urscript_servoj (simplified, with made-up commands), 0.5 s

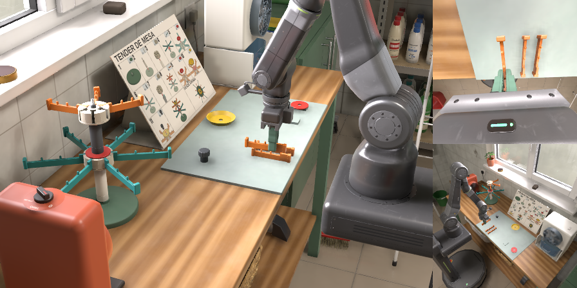R joints 6 33 122 0 24 -9, 349 -97 83, 0 0 -100, 4 -100 0, 5. Torso joints 537. Base. Camera 2 1255 859, 31 -82 -49, -94 -35 1
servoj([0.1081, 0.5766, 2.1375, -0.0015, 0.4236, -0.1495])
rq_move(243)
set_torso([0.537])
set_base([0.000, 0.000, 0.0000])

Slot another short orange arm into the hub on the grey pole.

servoj([-0.1837, 0.3623, 1.8967, 0.0012, 0.8791, -0.2454])
rq_move(254)
